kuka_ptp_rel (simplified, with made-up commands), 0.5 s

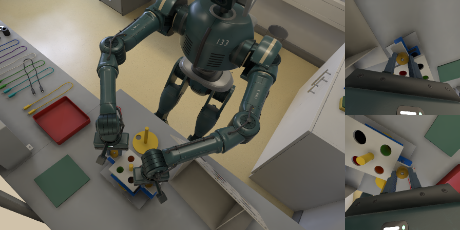R joints 85 8 -88 50 -94 88 8, 593 -63 133, -1 0 -100, 57 -82 -1, 31. L joints 86 12 -90 49 88 -86 -100, 611 110 131, 1 -1 -100, 69 -73 2, 31. Torso joints 403. Base. Camera 816 209 941, -52 -20 -83, -54 83 14

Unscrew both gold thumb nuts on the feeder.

R: PTP_REL {A1 0.77, A2 -0.05, A3 -0.68, A4 -0.18, A5 1.19, A6 0.20, A7 -64.19}
R: GRIP(21.2)
L: PTP_REL {A1 0.99, A2 0.00, A3 -1.26, A4 -0.07, A5 1.45, A6 0.21, A7 63.97}
L: GRIP(21.9)
SET_torso({t1 -4.2})
